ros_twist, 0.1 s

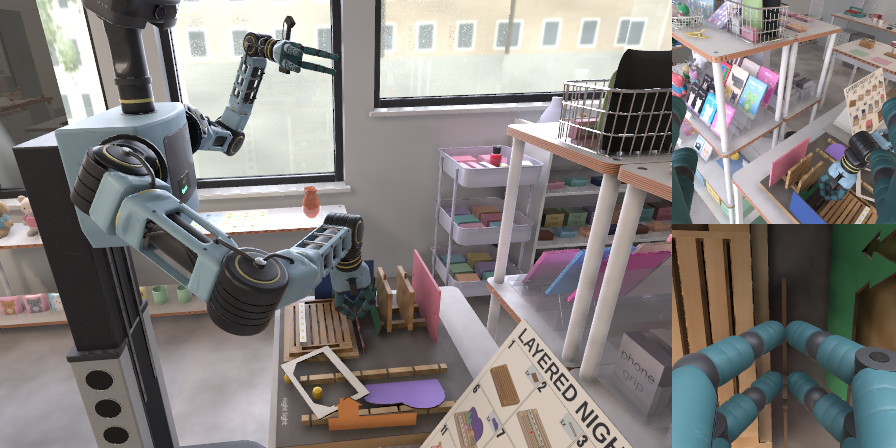R 464 -78 77, 13 20 -97, 99 0 13, 0, tips 19 -7 131, 19 8 131, -19 9 131, -19 -8 132. L 416 267 584, 67 -72 -19, -71 -70 10, 112, tips 19 66 131, 19 -66 131, -19 -66 131, -19 66 131. Base. Camera 352 -891 637, 8 92 -39, 99 -10 -2

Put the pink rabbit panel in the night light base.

right_twist: {linear: {x: 0.000, y: 0.004, z: 0.018}, angular: {x: 0.00, y: 0.00, z: 0.00}}
right_gripper: {position: 0.000}
right_thumb: {thumb_x: 0.000, thumb_y: 0.011, thumb_z: -0.009}
right_index: {index_x: 0.000, index_y: -0.023, index_z: -0.014}
right_middle: {middle_x: 0.000, middle_y: -0.016, middle_z: -0.012}
right_ring: {ring_x: 0.000, ring_y: 0.021, ring_z: -0.017}
left_twist: {linear: {x: 0.000, y: 0.000, z: 0.000}, angular: {x: 0.00, y: 0.00, z: 0.00}}
left_gripper: {position: 0.112}
left_thumb: {thumb_x: 0.000, thumb_y: 0.000, thumb_z: 0.000}
left_index: {index_x: 0.000, index_y: 0.000, index_z: 0.000}
left_middle: {middle_x: 0.000, middle_y: 0.000, middle_z: 0.000}
left_ring: {ring_x: 0.000, ring_y: 0.000, ring_z: 0.000}
cmd_vel: {linear: {x: 0.000, y: 0.000}, angular: {z: 0.00}}
